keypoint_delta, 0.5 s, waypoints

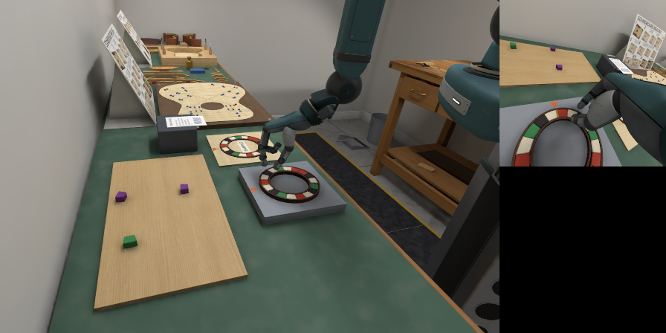R 73 357 623, -16 94 -29, -90 -2 43, 5, tips 15 32 124, 16 61 126, 7 44 74. Base. Camera 429, 3 51 86, 100 -6 0

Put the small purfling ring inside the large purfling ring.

R504415415560510523487507517t500477500i500523500m500499499 B500500500
